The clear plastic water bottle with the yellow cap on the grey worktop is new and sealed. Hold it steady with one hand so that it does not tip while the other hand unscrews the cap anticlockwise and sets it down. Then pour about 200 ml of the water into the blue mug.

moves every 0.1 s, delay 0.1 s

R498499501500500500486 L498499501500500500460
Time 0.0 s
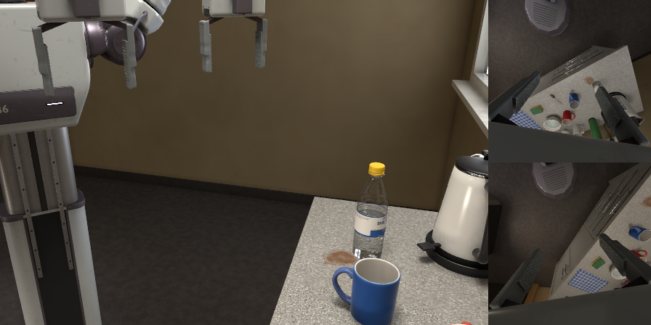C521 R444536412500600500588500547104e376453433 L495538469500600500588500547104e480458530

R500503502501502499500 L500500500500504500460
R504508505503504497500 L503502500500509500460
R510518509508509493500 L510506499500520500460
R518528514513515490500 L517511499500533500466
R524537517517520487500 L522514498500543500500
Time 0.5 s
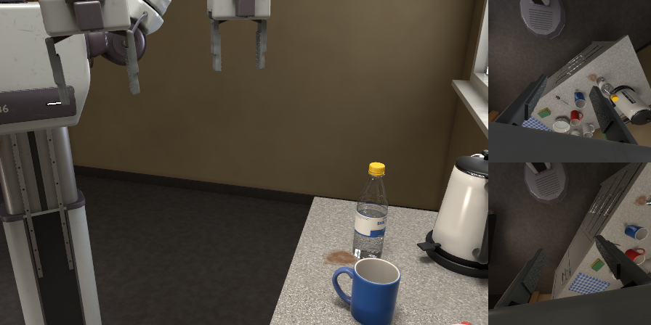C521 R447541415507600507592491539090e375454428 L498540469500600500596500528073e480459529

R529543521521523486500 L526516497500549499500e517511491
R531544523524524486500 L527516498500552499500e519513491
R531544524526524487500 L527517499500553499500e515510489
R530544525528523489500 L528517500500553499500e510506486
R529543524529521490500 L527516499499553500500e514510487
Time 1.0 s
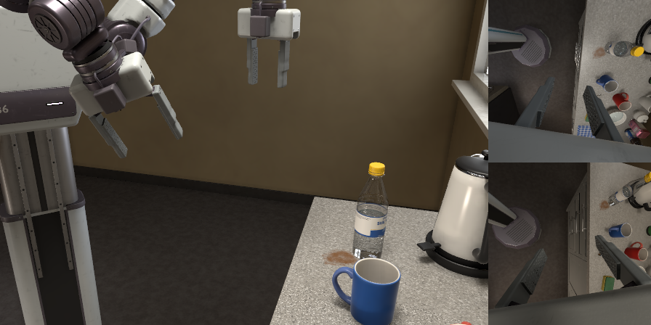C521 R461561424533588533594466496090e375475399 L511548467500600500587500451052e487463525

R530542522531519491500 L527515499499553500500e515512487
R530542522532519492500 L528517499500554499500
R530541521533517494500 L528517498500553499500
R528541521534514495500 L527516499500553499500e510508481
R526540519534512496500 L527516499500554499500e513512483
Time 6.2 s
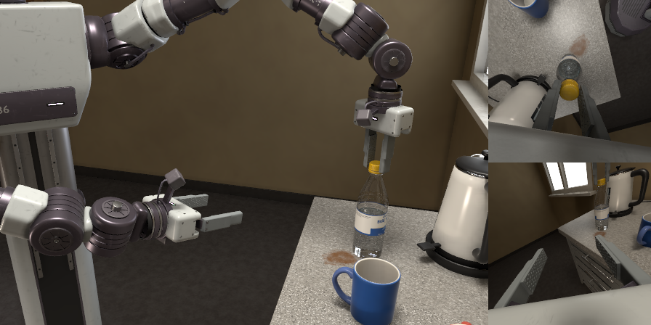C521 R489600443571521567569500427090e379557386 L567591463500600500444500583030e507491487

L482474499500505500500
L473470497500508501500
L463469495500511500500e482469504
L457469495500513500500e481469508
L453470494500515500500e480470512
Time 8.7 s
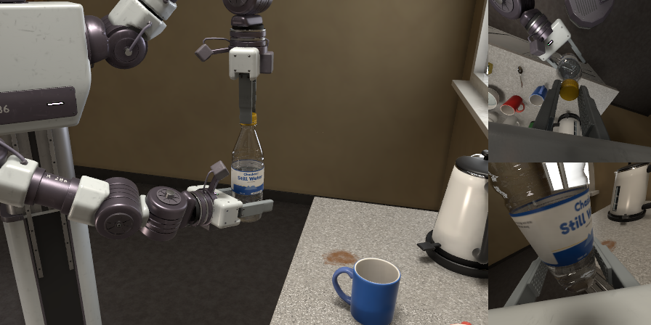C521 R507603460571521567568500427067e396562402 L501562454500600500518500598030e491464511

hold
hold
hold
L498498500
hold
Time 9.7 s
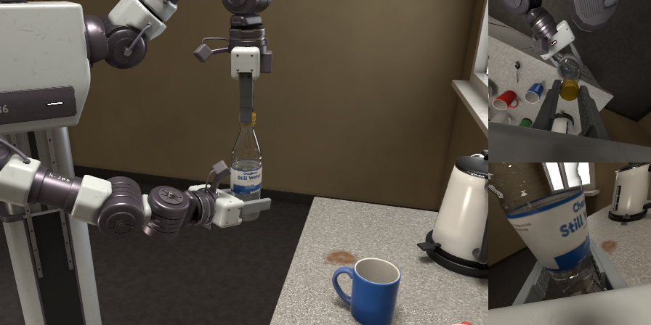C521 R508603460571521567569501427057e397562403 L501562453500600500501500600030e492466512

L499498500500448500500
L499498500500443499500
L499498500500440499500
L499499501500440499500
L499499501500441498500
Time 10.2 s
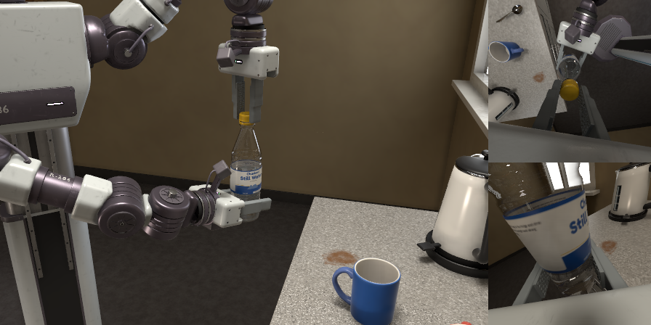C521 R508603460571521567569500427057e397562403 L501562453499600500420499560030e495469512

L499499501500441498500
L499499501500441498500
L499499501500442498500e506507498
L499499501500443498500
L500499501501442498500
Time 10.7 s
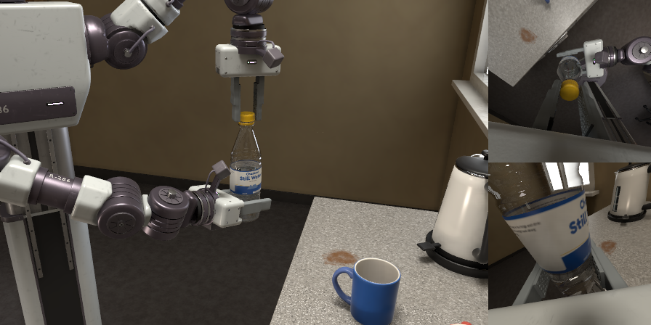C521 R508603460572521567568500427057e397562403 L500562453498600500408498462030e497471513

L500499501501441498500
L499499501501442498500
L499499501501442498500
L499499501502442498500
L499499501502442499500
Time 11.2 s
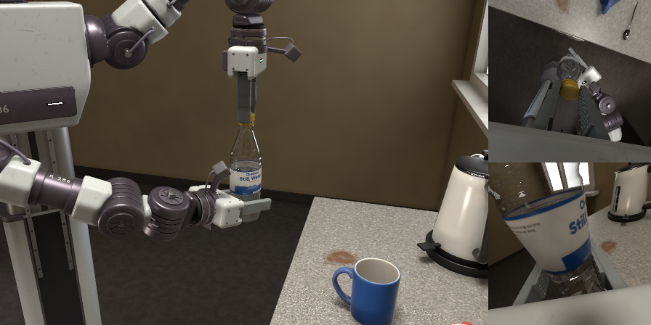C521 R508603460572520567568500427057e397562403 L501562453498600499475498403030e499473514

L499499501502442499500
L499500502502442499500
R498498500 L499499502501442499500
L498499502501442499500
L498499502502442500500
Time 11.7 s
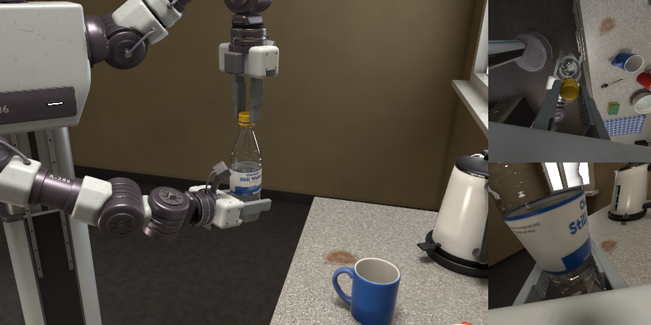C521 R508603460571521567568501427057e397562403 L501562453500600499577499437030e499474514

L498500501501442500500
L498500501501442500500
L498500501501442500500
L499500501501444500500
L498500500500451500500
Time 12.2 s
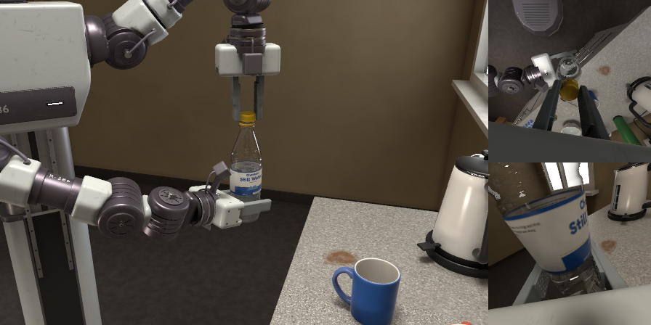C521 R508603460571521567568501427057e397562403 L501562453500600500594500533030e500475514

L498499500500461500500
L498495501500478500500
L498491501500491500500
L497492500
hold
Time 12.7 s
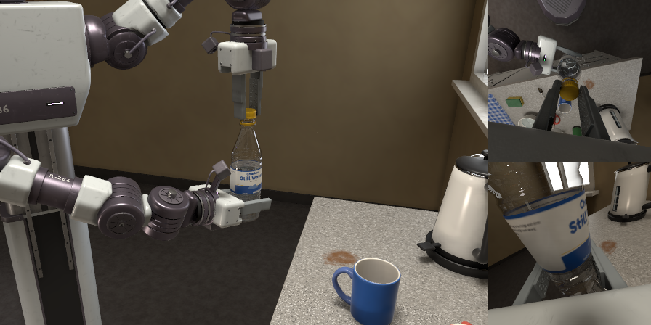C521 R508603460571521567568501427057e397562403 L501560454500600500569500572030e500475514

hold
hold
hold
hold
hold
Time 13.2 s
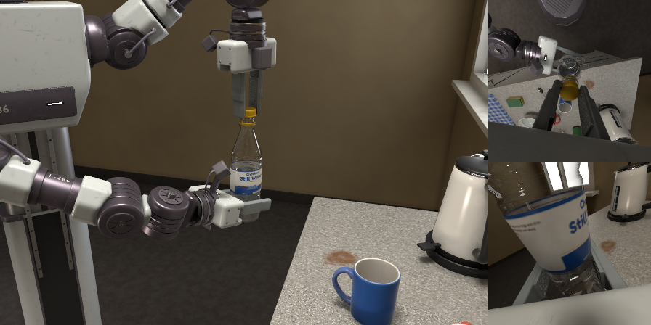C521 R508603460572521567568500427057e397562403 L501560453500600500569500572030e499474513

L500496503
L503494506500501500500e495495503
L512493516500503500500e494494512
L521494526500506499500e494495519
L529503535500508499500e497500524
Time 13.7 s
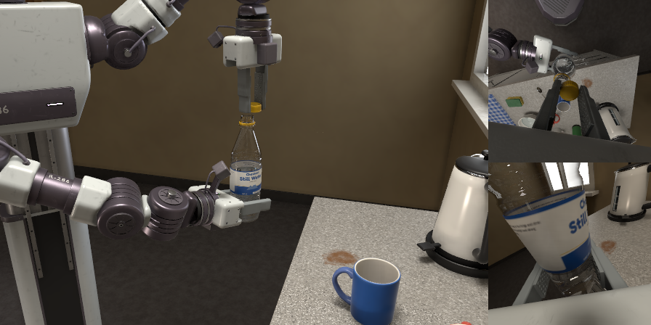C521 R508603460572521567568500427057e397562403 L505558457500600500571500570030e498473516

L532514538500508499500e498503522
L531528537500507500500e505513519
L529537533500507499500
L526545531501507499500
L525546529501507499500
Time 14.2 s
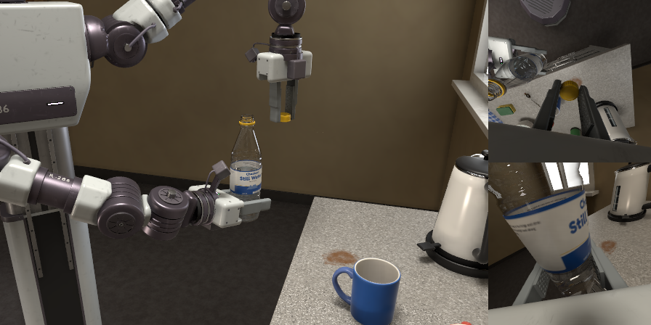C521 R508603460572521567568500427057e397562403 L521570475499600499580501560030e499478529

L525547530500507499500
L525547530500507499500
L524546530500506499500
L524547530500506499500
L525547530500507499500
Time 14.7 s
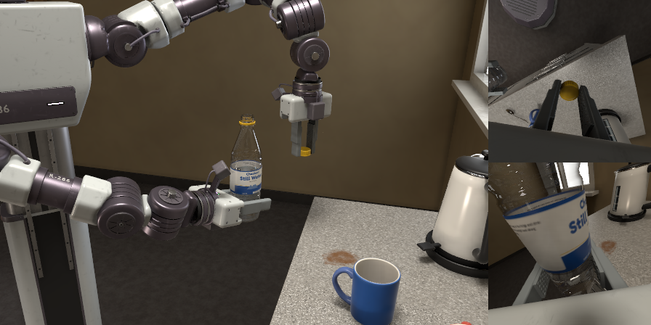C521 R508603460572521567568500427057e397562403 L534595490499600499587501550030e506495537

L525547530500507499500
L525546530500507499500e509530499
L524547530500506499500e509532497
L523545527500506498500e509535495
L520543525500505498500e508535494
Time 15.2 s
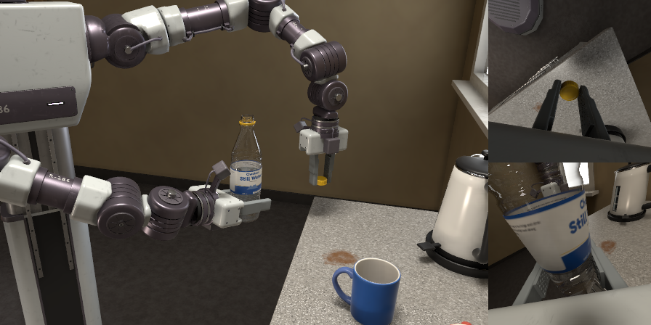C521 R508603460572521567568500427057e397562403 L548619504499600500592501539030e510510539

L516539521
L512535517500501499500
L508531512e508511478
L504525506e508507476
L501516502
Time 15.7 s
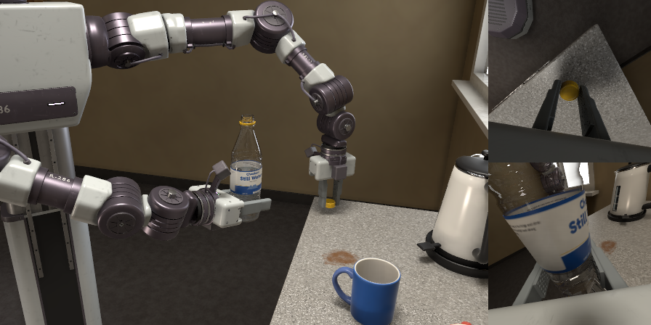C521 R508603460572521567568500427057e397562403 L555638513499600500594501535030e514522534

L498509501
L498503501
hold
hold
hold
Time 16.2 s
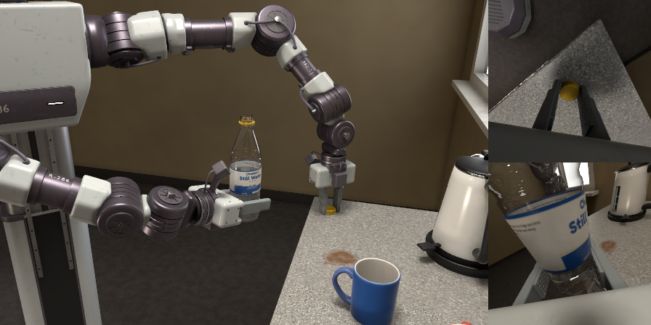C521 R508603460572521567568500427057e397562403 L556643513500600500594500535030e515524530

L498498501500500500514
L498497501
hold
L498497501
L498492502
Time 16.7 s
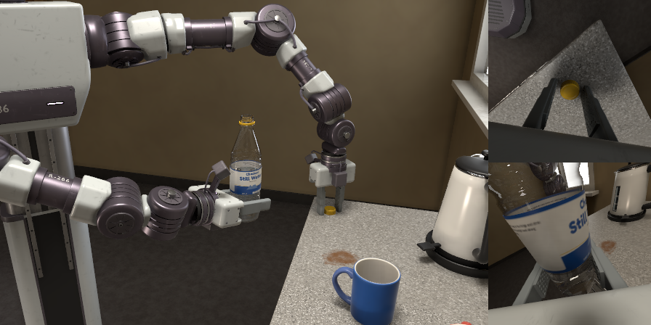C521 R508603460572521567568500427057e397562403 L556642513500600500594500535044e515524531

L498483501
L496472499499501500500
L493465496498503501500
L488463492495505503540e495481509
L480462484490510506540e494473507
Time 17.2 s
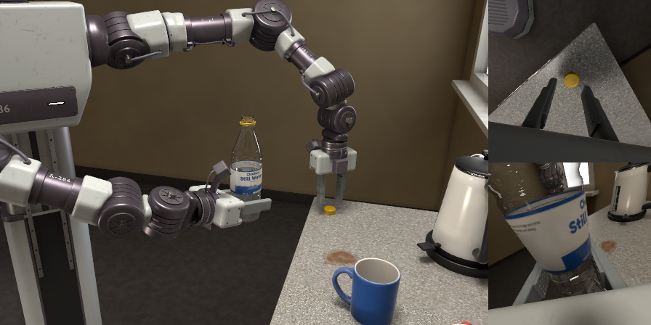C521 R508603460572521567568500427057e397562403 L555632511499600497595502532044e513521537

L471461475484516509540e493473508
L463462466478521511540
L459462462474523511500
L457462459471524510500
L457460458470524509500
